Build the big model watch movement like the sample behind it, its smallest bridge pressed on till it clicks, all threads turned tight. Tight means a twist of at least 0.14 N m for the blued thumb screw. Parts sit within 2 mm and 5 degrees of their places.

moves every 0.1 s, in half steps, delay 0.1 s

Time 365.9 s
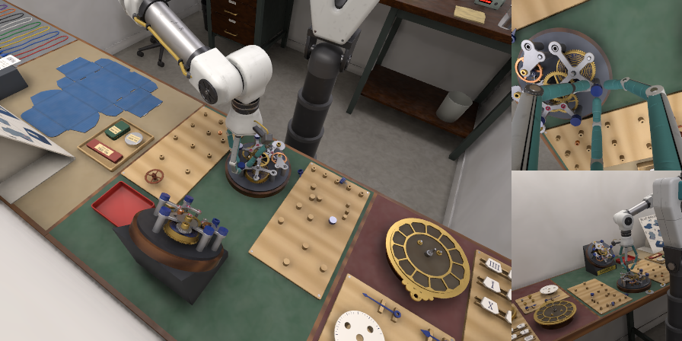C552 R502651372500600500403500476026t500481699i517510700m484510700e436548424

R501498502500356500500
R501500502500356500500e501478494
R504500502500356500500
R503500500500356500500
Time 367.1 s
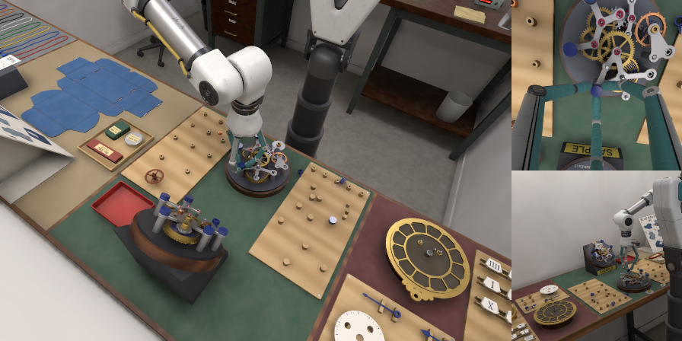C552 R502651372500600500560500420018t500485699i513508700m487507700e437542421

Rt500507497i490494495m512494495
Rt500514494i482489491m521489491
Rt500513495i483490493m519490492
R503498500500506500500t500512496i484490494m518490493
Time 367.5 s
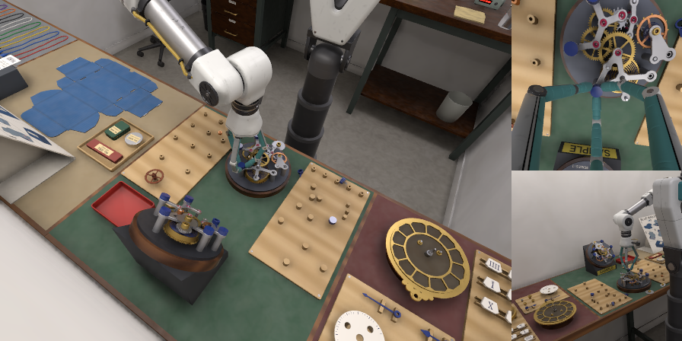C552 R502651373500600500561500421015t500486698i511507699m488507699e437542421

R503496500500542500500e498500504
R503496500500584500500
R503498500500618500500
R503498500500636500500
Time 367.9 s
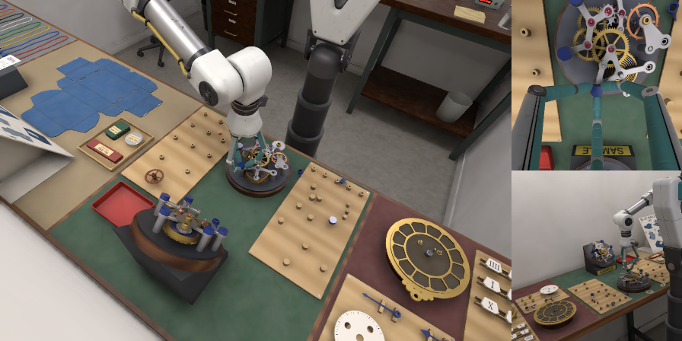C552 R502651372500600500540500408015t500486698i512506699m489507699e437542421

R503498500501642502500i483492493m516488493
R503498500501644502500e496514508
R503498500501644502500
R503496500498644501500
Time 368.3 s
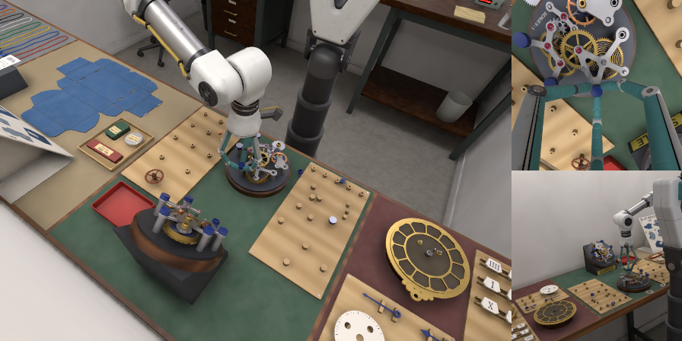C552 R502651372500600501466501406015t500486698i512506699m489507699e437545422

R503496500498644501500
R503498500500646500500
R503498500500646500500e494520515
R503498500500646500500i483493493m515487493
